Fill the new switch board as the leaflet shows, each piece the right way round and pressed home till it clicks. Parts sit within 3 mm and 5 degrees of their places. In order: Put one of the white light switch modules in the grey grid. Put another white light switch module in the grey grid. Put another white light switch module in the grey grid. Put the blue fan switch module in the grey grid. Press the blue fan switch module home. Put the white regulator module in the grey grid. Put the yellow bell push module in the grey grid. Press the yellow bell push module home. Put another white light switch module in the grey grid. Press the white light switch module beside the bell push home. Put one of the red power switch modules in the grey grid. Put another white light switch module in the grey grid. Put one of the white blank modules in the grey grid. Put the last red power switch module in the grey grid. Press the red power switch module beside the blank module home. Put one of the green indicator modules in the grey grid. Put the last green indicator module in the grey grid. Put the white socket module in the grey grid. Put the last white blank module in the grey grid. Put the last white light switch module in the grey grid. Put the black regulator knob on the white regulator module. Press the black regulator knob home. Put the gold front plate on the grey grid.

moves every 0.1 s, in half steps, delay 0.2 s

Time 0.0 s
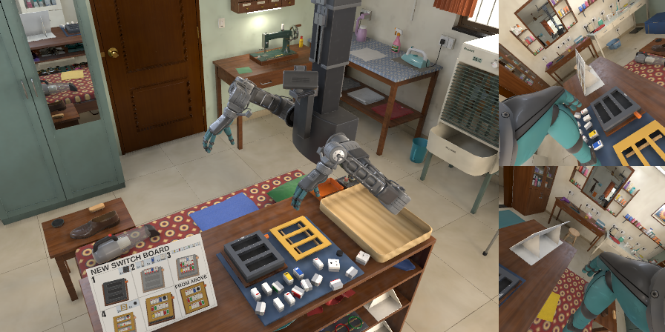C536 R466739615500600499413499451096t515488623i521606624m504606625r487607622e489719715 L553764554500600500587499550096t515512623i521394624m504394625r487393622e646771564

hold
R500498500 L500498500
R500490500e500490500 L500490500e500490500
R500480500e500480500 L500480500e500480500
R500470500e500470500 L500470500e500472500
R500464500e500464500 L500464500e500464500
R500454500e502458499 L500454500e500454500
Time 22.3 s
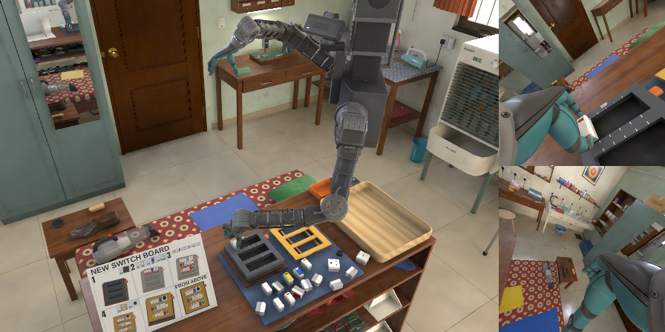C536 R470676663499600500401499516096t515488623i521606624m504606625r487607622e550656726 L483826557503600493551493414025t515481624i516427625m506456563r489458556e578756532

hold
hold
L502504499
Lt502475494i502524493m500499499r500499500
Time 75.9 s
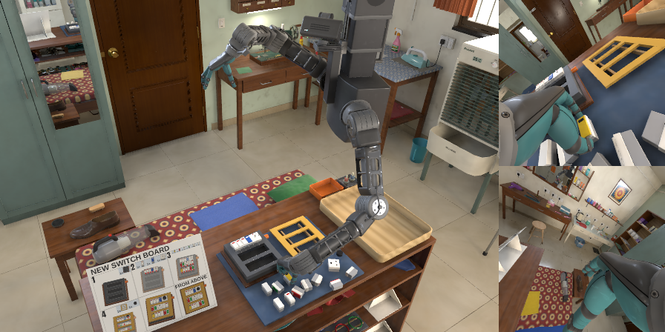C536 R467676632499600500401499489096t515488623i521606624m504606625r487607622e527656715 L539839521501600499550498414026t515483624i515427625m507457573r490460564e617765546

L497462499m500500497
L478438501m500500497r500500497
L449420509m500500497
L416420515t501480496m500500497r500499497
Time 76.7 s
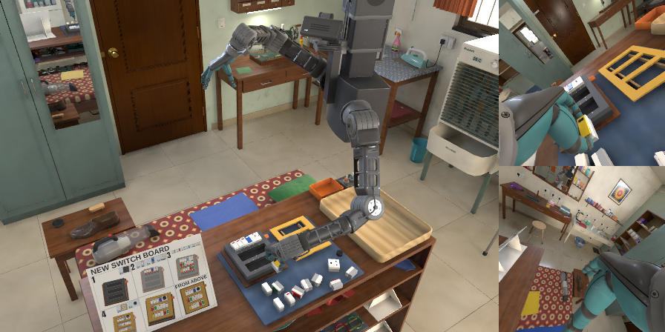C536 R467677632499600500401499489096t515488623i521606624m504606625r487607622e527656714 L523820524501600499550499414025t515482624i515427625m507457565r490459557e609763542

L425510515501500502500
L458516509m500499499r500499499
hold
hold
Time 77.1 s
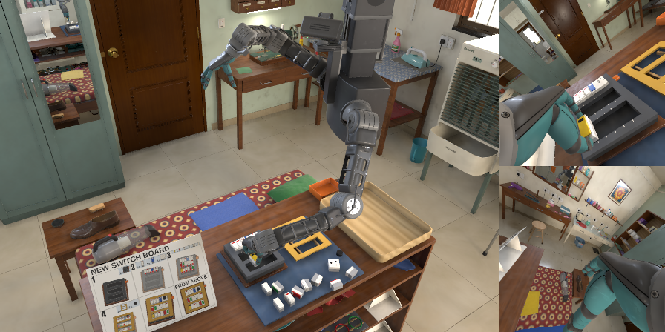C536 R466676632499600500401499489096t515488623i521606624m504606625r487607622e527656714 L502818528500600500551500414025t515482624i515427625m507456563r490458556e590761543

hold
L500500500
hold
hold
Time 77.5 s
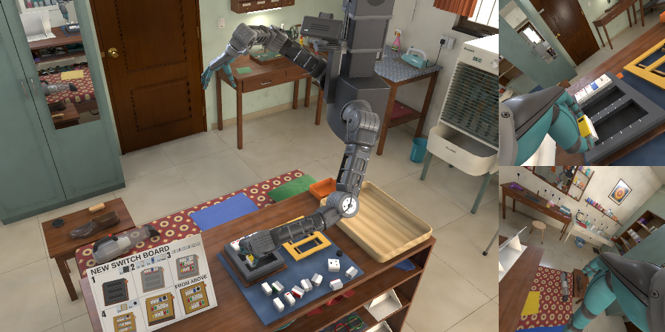C536 R467676632499600500401499489096t515488623i521606624m504606625r487607622e527656714 L500819528500600500551500414026t515482624i515427625m507455563r490457555e588761544

hold
L493514503488500494500
L490526507479500488500
L491526509482502491500
L497522504490502494500
L499516503496500497500
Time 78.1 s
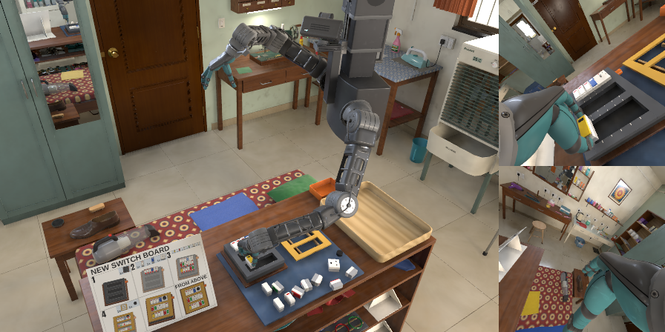C536 R467676632499600500401499489096t515488623i521606624m504606625r487607622e527656714 L499822528504600492551491414026t515482624i515427625m507455563r490457555e586761544

L495510504
L498510501506500504500
L502508495511500508500
L504510494512500507500
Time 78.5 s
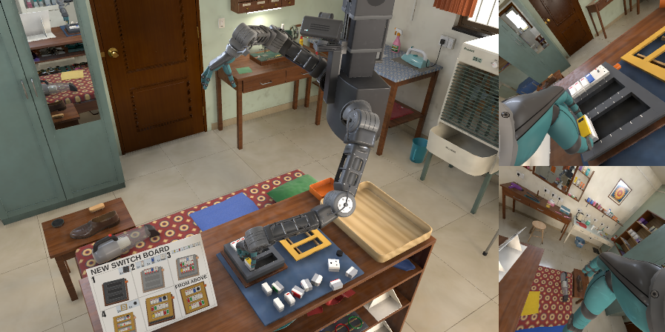C536 R467676632499600500401499489096t515488623i521606624m504606625r487607622e527656714 L498825529507599488550486415026t515482624i515427625m507455563r490457555e585761545

L505512496512500506500
L503510496
L503508501
hold
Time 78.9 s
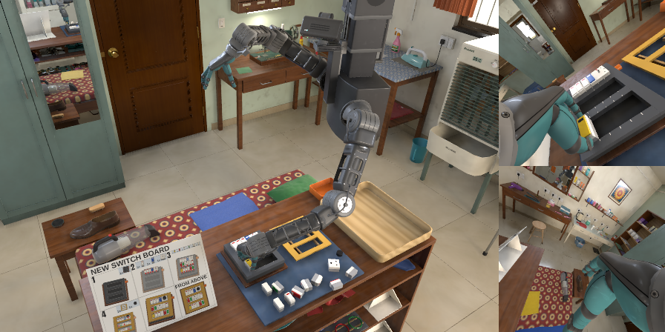C536 R466676632499600500401499489096t515488623i521606624m504606625r487607622e527656715 L498827528502600496551496414026t515482624i515428625m507455563r490457555e584761546

hold
L503514501500498500500t502469492i504529491r500500501
L505520502t503462488i505535487
L505526502499496498500t503461487i506537486
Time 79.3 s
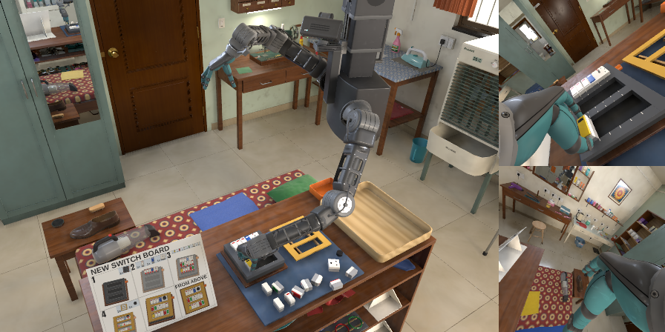C536 R467676632499600500401499489096t515488623i521606624m504606625r487607622e527656715 L498828528501600497551497414025t515482624i515428625m507455563r490457556e584761546

L505528502
L507530506t503462487i502537485r500500499
L509528505501500497500
L509528505
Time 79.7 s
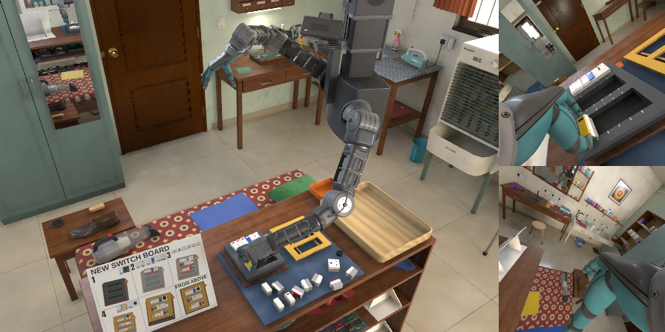C536 R466676632499600500401499489096t515488623i521606624m504606625r487607622e527656715 L498830528501600497553497415025t514481624i516428625m507455563r490457556e584761546

L509526505
L506518504497502499500
L505510502497504499500
L504508503
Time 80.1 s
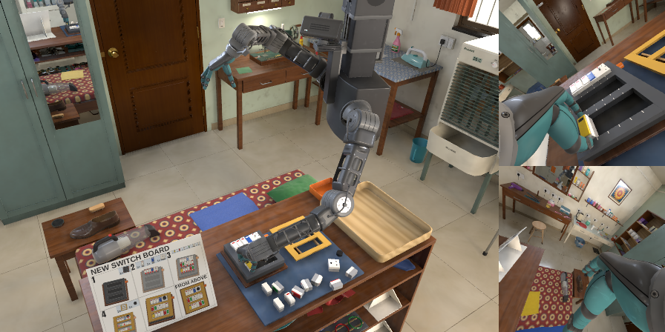C536 R466677632499600499401499489096t515488623i521606624m504606625r487607622e527656715 L498830528501600498553498415025t515481624i517428625m507455563r490457555e584761546

L504508503
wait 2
L504506503t502480496i502520495
L504502503t501500500i500501500
L503492501t500502500i500498500
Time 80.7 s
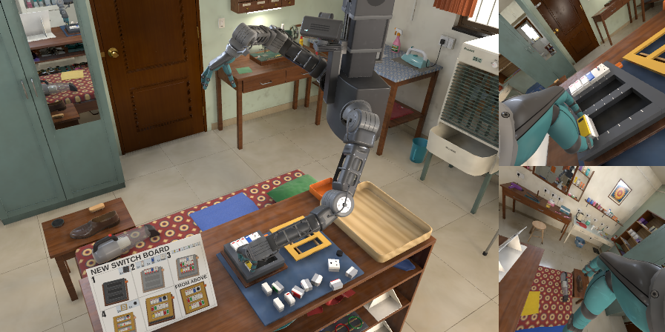C536 R466676632499600500401499489096t515488623i521606624m504606625r487607622e527656714 L498830528501600497552497414025t515481624i516428625m507455563r490457555e584761546

L504480498t500503500i500496500
L506470493t500510499i500490500m500501503r500501503
L508474485t500509500i499489500m500501506r500502506
L519486469t500505500i499494500r500503506
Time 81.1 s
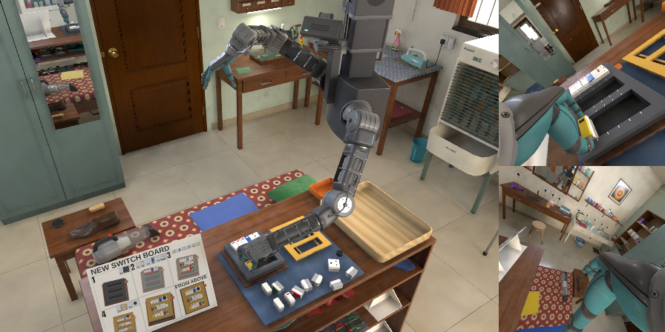C536 R467676632499600500401499489096t515488623i521606624m504606625r487607622e527656714 L499828528501600497551497414029t515484624i516425625m507455563r490457555e584761546

L524496458t500500501m500500506r500501506
L521504466t500498500m500500505r500500505
L510510484m500501505
L505512497
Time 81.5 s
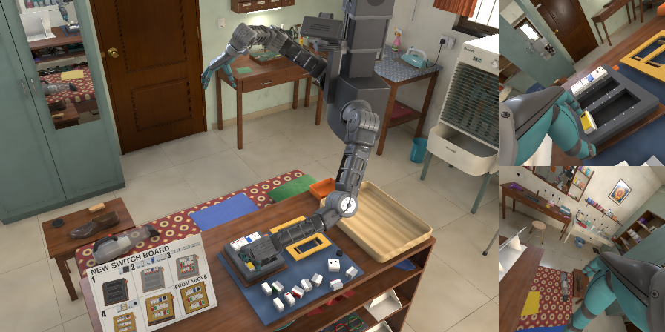C536 R467676632499600500401499489096t515488623i521606624m504606625r487607622e527656714 L503824521501600497551497414041t515492625i515416625m507456570r490460563e587759543

L505512502499500498500
L506522504
L507530506
L507528506498500496500
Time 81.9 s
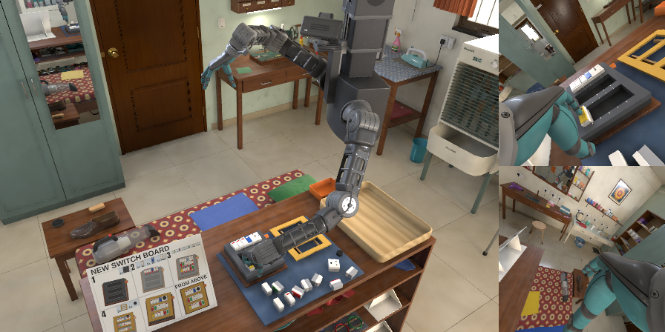C536 R466676632499600500401499489096t515488623i521606624m504606625r487607622e527656715 L504825520501600498551497414039t515490624i515415625m507457574r490459566e587759543

L507524506
L504508503i499501501
L500492500495500498500
L497490499
